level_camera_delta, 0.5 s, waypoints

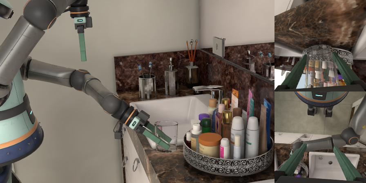R -206 246 1293, 0 100 0, -16 0 99, 80. L 73 530 1139, 79 57 -22, 15 16 98, 73. Camera 600, -2 29 96, 100 5 0

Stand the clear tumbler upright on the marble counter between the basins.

R500500500 L503539486517512495490
